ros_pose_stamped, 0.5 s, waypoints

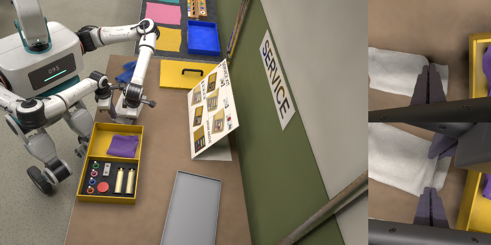R 330 144 31, 6 20 -98, 68 -73 -11, 2. L 392 202 28, -25 16 -95, 62 -73 -29, 2. Base. Camera 1080 -416 1131, -34 54 -77, 75 65 13
right_pose: {position: {x: 0.3295, y: 0.1441, z: 0.0309}, orientation: {x: -0.927, y: -0.360, z: -0.062, w: 0.082}}
right_gripper: {position: 0.0020}
left_pose: {position: {x: 0.3916, y: 0.2021, z: 0.0284}, orientation: {x: -0.925, y: -0.349, z: 0.088, w: 0.122}}
left_gripper: {position: 0.0021}
base: {forward: 0.0000, left: 0.0000, turn_left: 0.000}

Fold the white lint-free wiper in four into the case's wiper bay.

right_pose: {position: {x: 0.3309, y: 0.1427, z: 0.0209}, orientation: {x: -0.926, y: -0.362, z: -0.053, w: 0.096}}
right_gripper: {position: 0.0000}
left_pose: {position: {x: 0.3948, y: 0.2004, z: 0.0213}, orientation: {x: -0.914, y: -0.345, z: 0.108, w: 0.184}}
left_gripper: {position: 0.0000}
